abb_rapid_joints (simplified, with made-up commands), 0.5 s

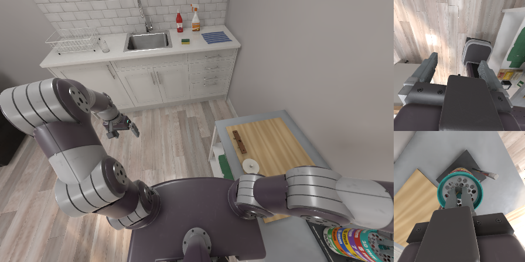R joints 111 23 27 81 0 38 1, -113 -638 216, -8 -19 -98, -93 38 0, 14. L joints 23 8 28 100 0 44 -23, 388 330 232, 0 0 -100, 0 -100 0, 94. Torso joints 759. Base. Camera 10 -6 802, 55 -3 -83, -6 -100 0
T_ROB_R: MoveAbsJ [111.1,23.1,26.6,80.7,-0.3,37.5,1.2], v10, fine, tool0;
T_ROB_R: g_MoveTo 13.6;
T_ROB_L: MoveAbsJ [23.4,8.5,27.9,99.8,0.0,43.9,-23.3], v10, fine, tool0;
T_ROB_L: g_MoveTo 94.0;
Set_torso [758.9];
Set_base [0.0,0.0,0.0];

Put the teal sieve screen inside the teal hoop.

T_ROB_R: MoveAbsJ [111.1,23.4,27.0,80.8,-0.3,36.8,1.2], v10, fine, tool0;
T_ROB_R: g_MoveTo 23.6;
